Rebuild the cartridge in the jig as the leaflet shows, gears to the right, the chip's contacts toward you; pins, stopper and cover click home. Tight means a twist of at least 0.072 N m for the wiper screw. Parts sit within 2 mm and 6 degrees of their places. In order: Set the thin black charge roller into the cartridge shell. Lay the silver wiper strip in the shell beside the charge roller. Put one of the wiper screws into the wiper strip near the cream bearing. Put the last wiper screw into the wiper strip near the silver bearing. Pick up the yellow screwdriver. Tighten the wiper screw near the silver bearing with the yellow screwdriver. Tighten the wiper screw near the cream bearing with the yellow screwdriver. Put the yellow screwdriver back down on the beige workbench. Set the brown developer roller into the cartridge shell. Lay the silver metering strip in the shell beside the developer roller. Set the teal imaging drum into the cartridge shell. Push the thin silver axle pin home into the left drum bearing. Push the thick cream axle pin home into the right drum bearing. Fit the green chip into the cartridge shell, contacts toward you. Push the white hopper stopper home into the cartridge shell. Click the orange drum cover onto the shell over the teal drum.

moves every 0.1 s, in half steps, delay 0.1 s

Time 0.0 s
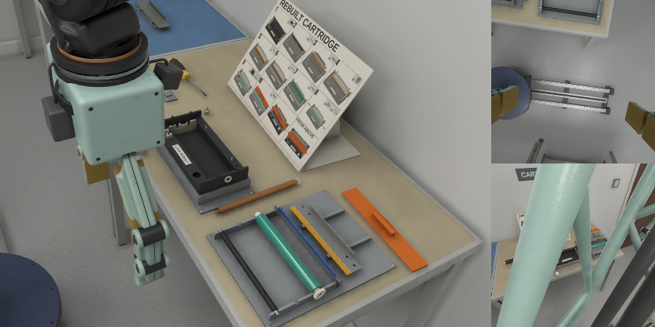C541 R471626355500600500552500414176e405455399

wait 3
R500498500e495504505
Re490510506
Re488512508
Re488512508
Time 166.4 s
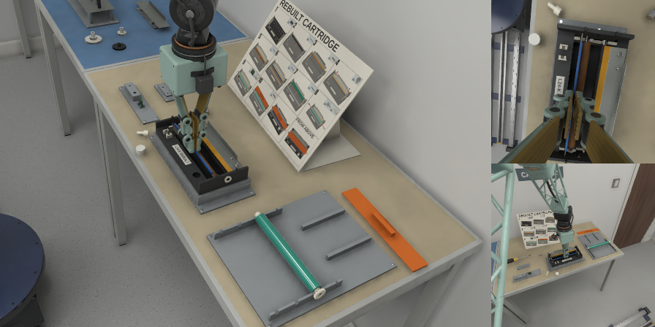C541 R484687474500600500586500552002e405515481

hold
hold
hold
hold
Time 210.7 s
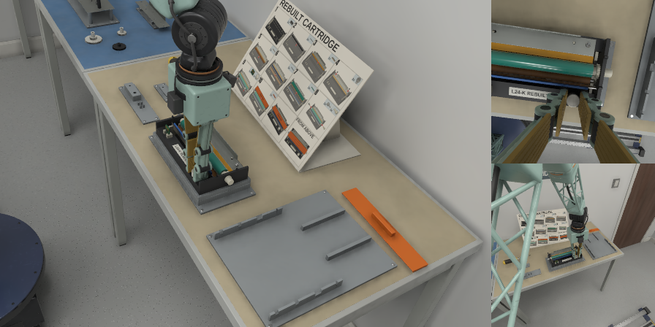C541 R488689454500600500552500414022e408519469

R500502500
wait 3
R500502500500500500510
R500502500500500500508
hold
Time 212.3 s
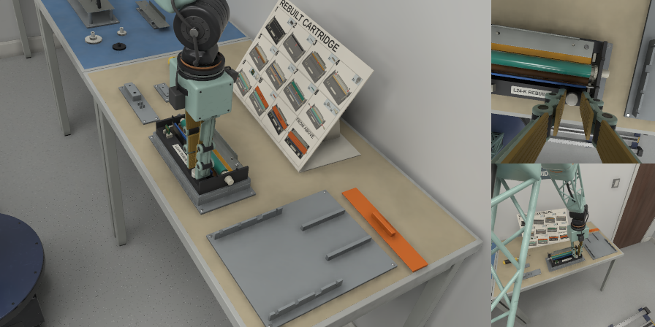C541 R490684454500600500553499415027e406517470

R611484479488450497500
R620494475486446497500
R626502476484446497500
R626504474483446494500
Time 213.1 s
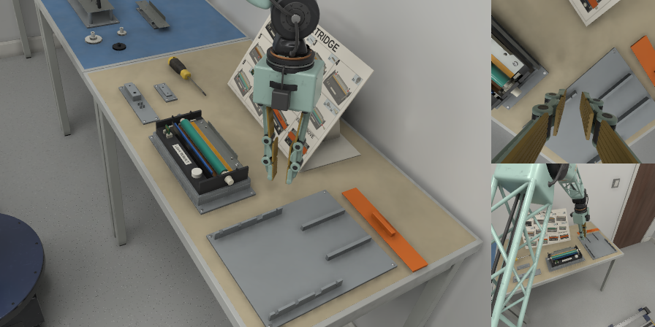C541 R537678445506599484596490473027e429538472

R628502476476450497500
R628502475476452499500
R628502475474452498500
R627504472474454498500
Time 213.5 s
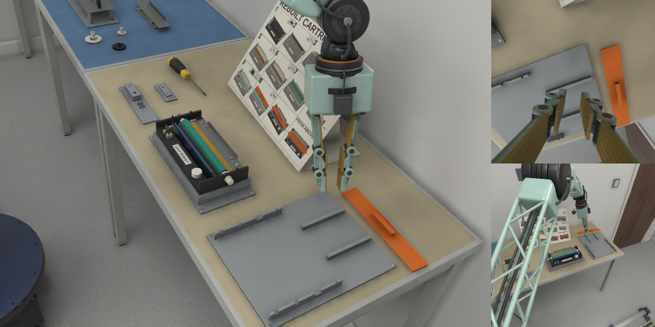C541 R564678440512596474599491511027e444557474

R620508477474458498500
R609512479476462499500
R579522484480474498500
R548532488486484497500
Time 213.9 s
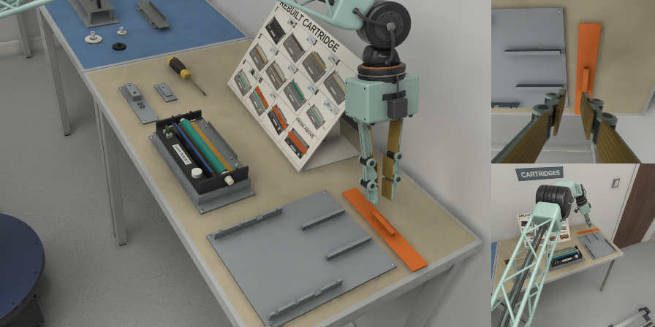C541 R588679435518592464591499542027e457581475

R524526493
hold
hold
hold
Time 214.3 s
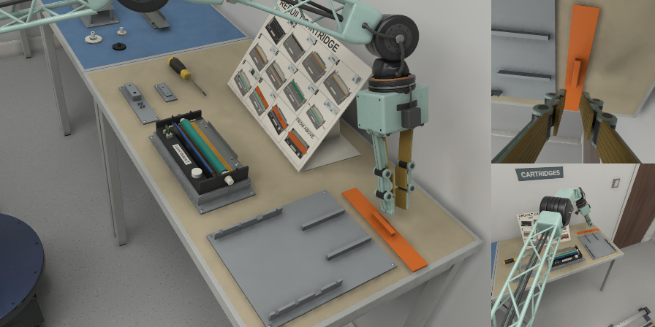C541 R595684434521590461588501548027e461590476

R497524505
R494544509
R496558511
R494554509
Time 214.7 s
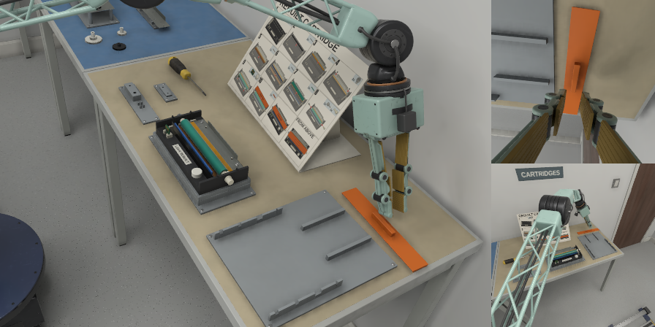C541 R594689435521589460588500548027e461589477

R497546505
R500532500
R500514498
R500504498
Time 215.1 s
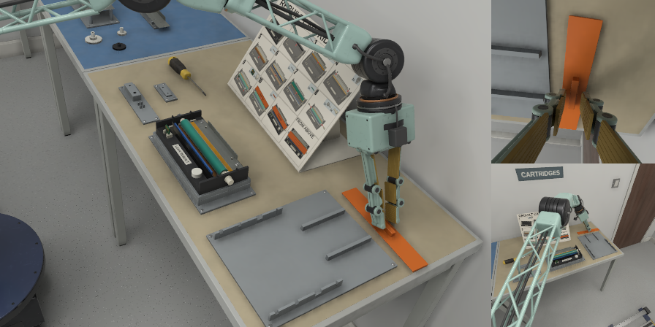C541 R594698436522589460588500548027e462591478

hold
hold
hold
R500500500500500500473
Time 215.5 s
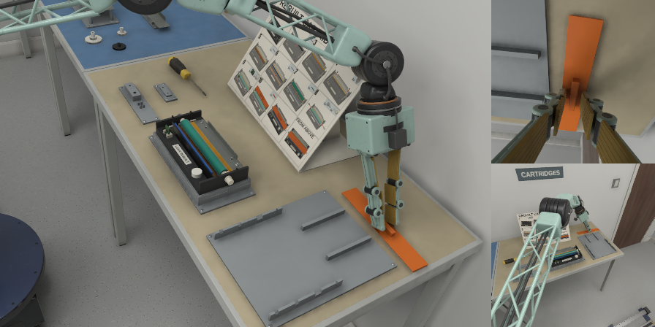C541 R594699436522589460588500548027e462592477

hold
hold
hold
hold
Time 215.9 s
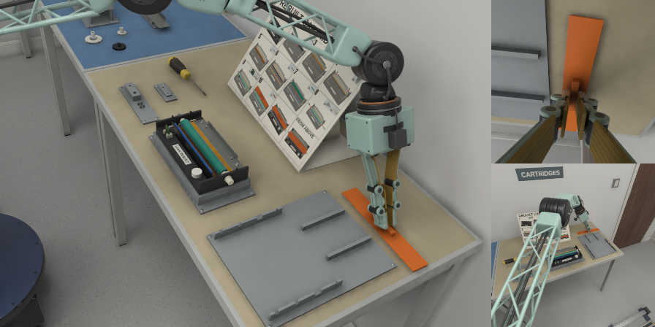C541 R594699436522589460588500548011e462592477

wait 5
R500498500
hold
hold
hold
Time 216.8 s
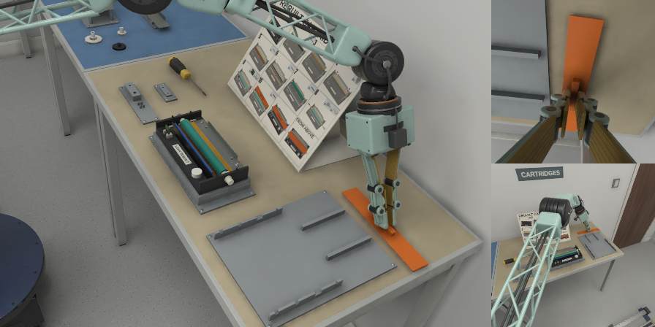C541 R594699436522589460588500548010e462592477

R500474500
R498444500
R493414503
R487408505
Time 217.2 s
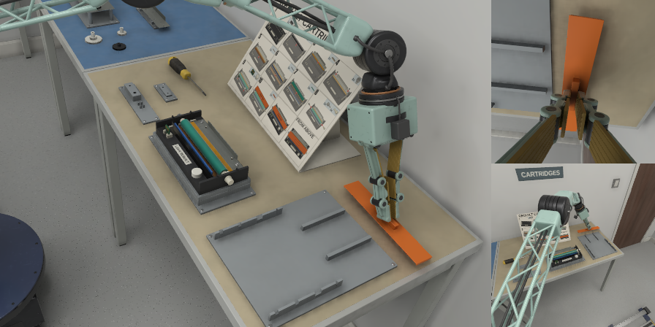C541 R593691436522589460588500548010e461589477

R462422516
R435446527
R414468537500498500500
R400484544
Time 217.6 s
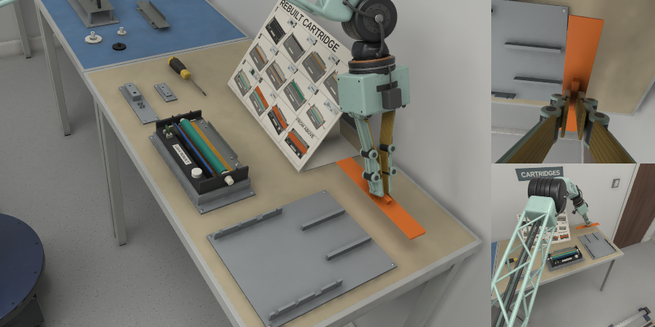C541 R584676440524588460587499549010e453571479

R390496546
R384502544503502507500
R382500546
R381498550503500507500
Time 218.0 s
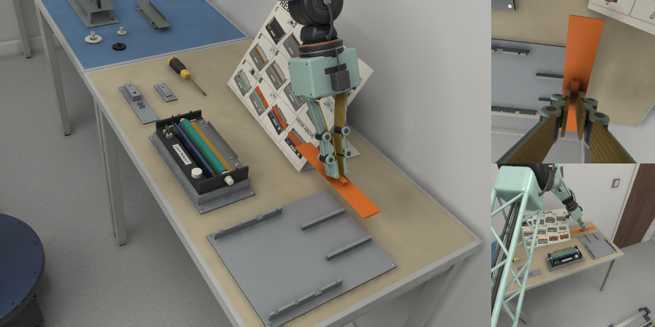C541 R560675450526588460587497550010e437546485

R381500548
R381500548
R383502548502502509500
R381500548
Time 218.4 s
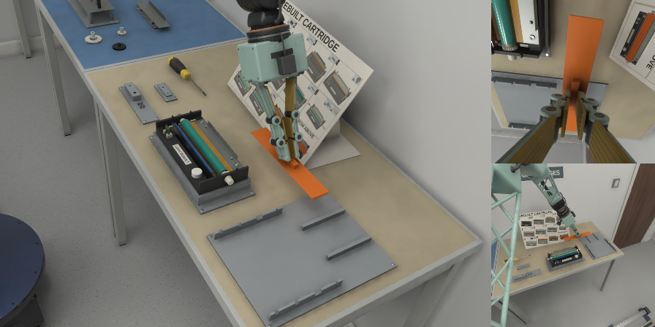C541 R534675460526588461586497551010e421529490

R381502548501502506500
R381500548501500506500
R386502547
R388502545
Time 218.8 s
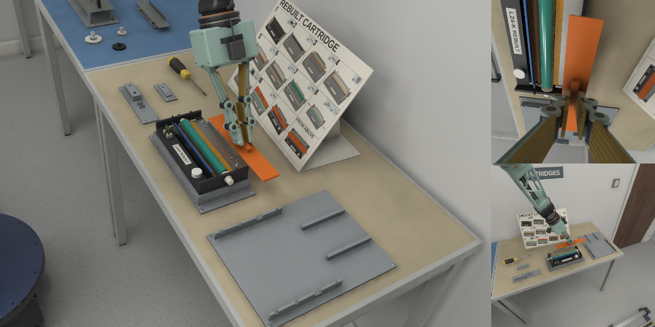C541 R509675471526588461585498552010e407517496

R404508539
R433516526
R462520514
R487512505
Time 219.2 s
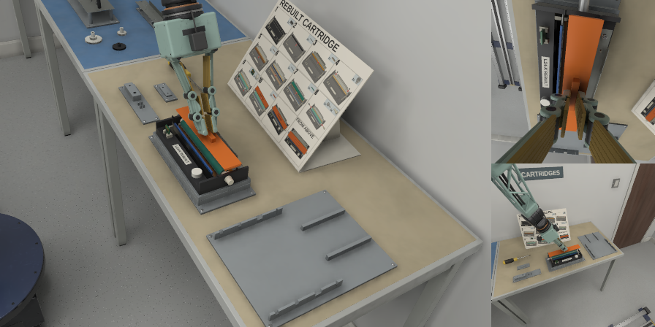C541 R490677479525589461585499552010e396510501

R500504500502500502500
hold
hold
R502506498
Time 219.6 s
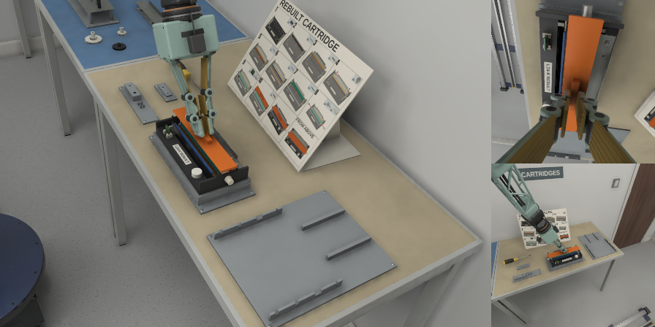C541 R489678479524589462585500552010e397511501

R502512498
R502514500
R500512500
R500514500
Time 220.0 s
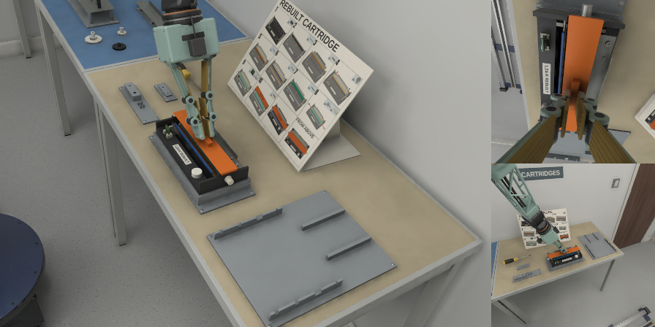C541 R490681479524589461585500552010e398511501

R500512500
R500506500
R500504500
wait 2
R500512500
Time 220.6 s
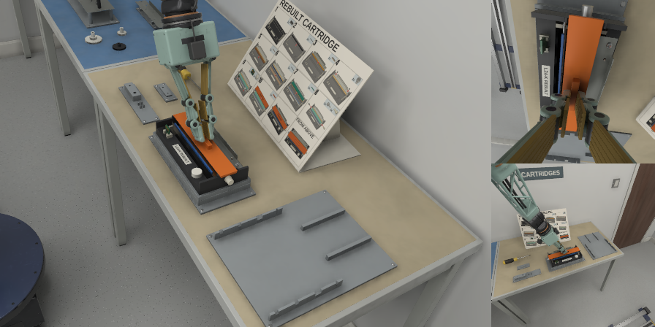C541 R490682479524589461585500552010e400512501

R500518500
R500524500
R500530500
hold
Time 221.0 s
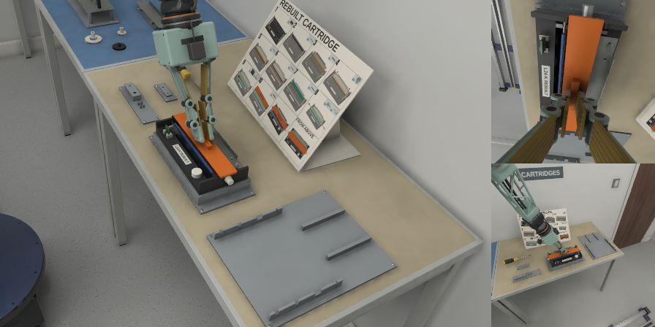C541 R490683479524589461585500552010e400513501

hold
R500524500
R500516500
R500508500
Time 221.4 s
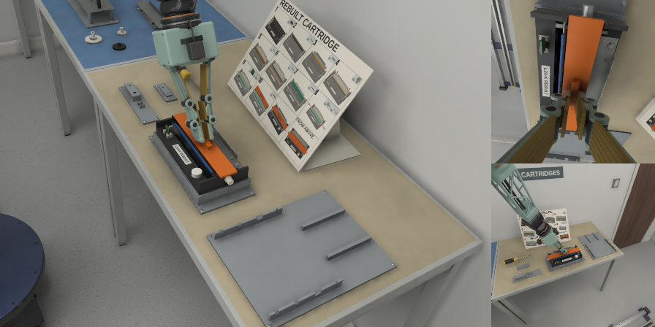C541 R490683479525588460585500552010e400513502

R500502500
hold
hold
R500500500
R500500500502500502515
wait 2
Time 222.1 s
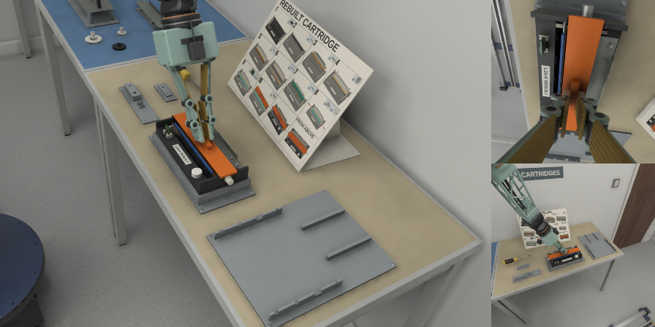C541 R490683479524589460585500552010e400513502

hold
hold
hold
R500468500
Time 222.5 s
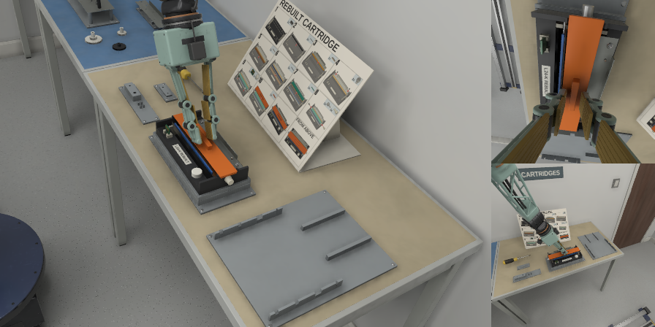C541 R490683479523589461585500552025e400513501

R500434500
R498408500
R502404500
R500410500
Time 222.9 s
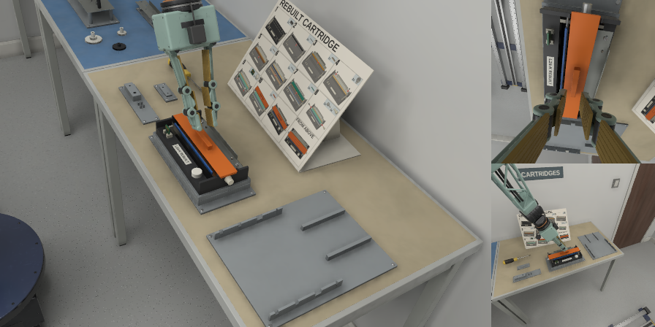C541 R490671479524589461585500552025e392507500

R500424500500500500500
R500460500
hold
hold
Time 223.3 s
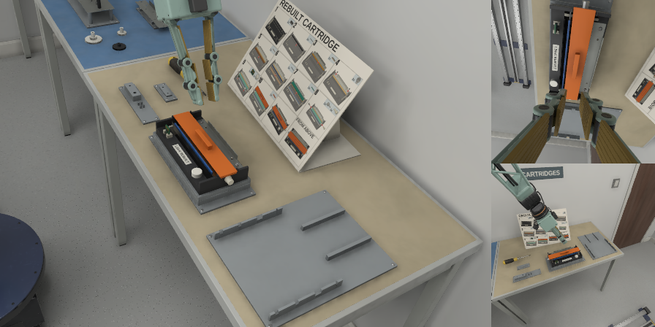C541 R490655479524589462585499552025e382502498

R500502498
hold
hold
hold
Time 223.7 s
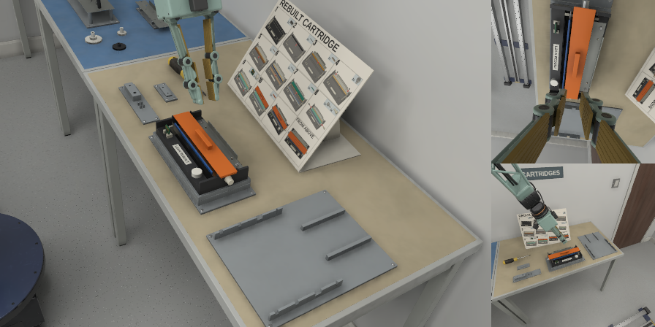C541 R490655479524589461585500552025e382502499

hold
hold
hold
hold
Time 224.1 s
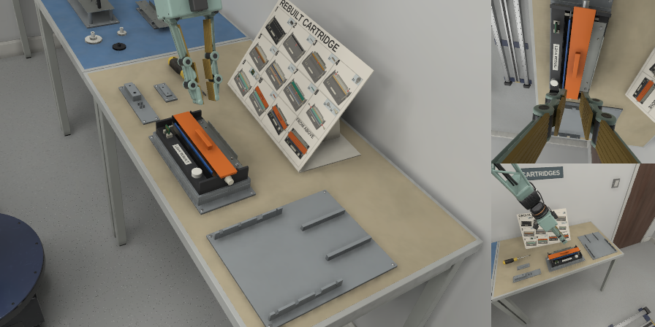C541 R490655479524589461585500552025e382502499

hold
hold
hold
hold
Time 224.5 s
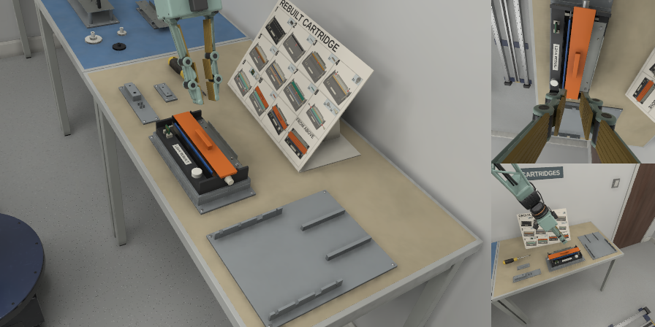C541 R490655479524589461585500552025e382502499

done
